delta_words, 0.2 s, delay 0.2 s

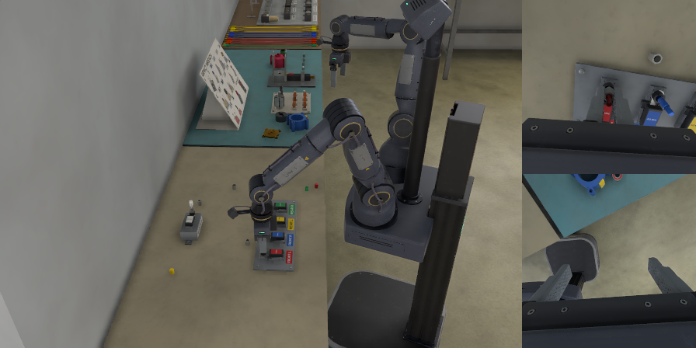R 290 931 2036, 0 100 0, 43 0 90, 110. L -28 1130 1243, 0 100 0, 0 0 100, 12. Base. Camera 1177, -2 57 82, 100 3 0

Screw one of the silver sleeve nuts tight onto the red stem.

R right 0 tipaway 0 L down 3 near 1 cw 33 close 5 B500500500
